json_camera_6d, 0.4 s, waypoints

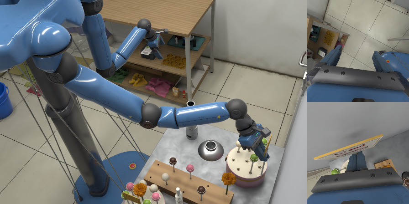R 411 204 1168, 53 80 28, -65 60 -47, 5. L 45 -307 1858, 42 46 78, -14 88 -45, 94. Base. Camera 1290, -11 -69 -72
{"right": {"position": [0.411, 0.204, 1.168], "rotation": [0.544, -0.071, -0.836, -0.648, 0.598, -0.472], "gripper": 0.005}, "left": {"position": [0.045, -0.307, 1.858], "rotation": [0.896, -0.084, -0.436, -0.137, 0.881, -0.452], "gripper": 0.094}, "base": [0.000, 0.000, 0.000]}

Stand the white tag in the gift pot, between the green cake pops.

{"right": {"position": [0.431, 0.162, 1.219], "rotation": [0.543, -0.069, -0.837, -0.648, 0.599, -0.470], "gripper": 0.006}, "left": {"position": [0.045, -0.307, 1.858], "rotation": [0.896, -0.085, -0.436, -0.137, 0.881, -0.453], "gripper": 0.094}, "base": [0.000, 0.000, 0.000]}
